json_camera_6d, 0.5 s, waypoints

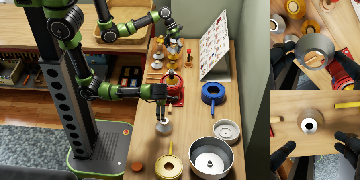R 139 112 1659, 9 69 72, -16 72 -68, 71, tips 0 -45 145, 12 44 146, -12 44 146. L 237 -260 1975, 8 68 73, 66 51 -55, 70, tips 0 44 146, 12 -43 147, -12 -43 147. Base. Camera 2190, -9 -69 -72
{"right": {"position": [0.139, 0.112, 1.659], "rotation": [0.984, 0.054, -0.169, -0.156, 0.721, -0.675], "gripper": 0.071, "thumb": [0.000, -0.045, 0.145], "index": [0.012, 0.044, 0.146], "middle": [-0.012, 0.044, 0.146]}, "left": {"position": [0.237, -0.260, 1.975], "rotation": [0.747, -0.522, 0.411, 0.660, 0.513, -0.549], "gripper": 0.070, "thumb": [0.000, 0.044, 0.146], "index": [0.012, -0.043, 0.147], "middle": [-0.012, -0.043, 0.147]}, "base": [0.000, 0.000, 0.000]}

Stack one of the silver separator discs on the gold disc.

{"right": {"position": [0.139, 0.112, 1.659], "rotation": [0.984, 0.054, -0.169, -0.156, 0.721, -0.675], "gripper": 0.072, "thumb": [0.000, -0.045, 0.145], "index": [0.012, 0.044, 0.146], "middle": [-0.012, 0.044, 0.146]}, "left": {"position": [0.206, -0.144, 1.795], "rotation": [0.748, -0.518, 0.415, 0.659, 0.509, -0.554], "gripper": 0.056, "thumb": [0.000, 0.041, 0.146], "index": [0.012, -0.040, 0.147], "middle": [-0.012, -0.040, 0.147]}, "base": [0.000, 0.000, 0.000]}
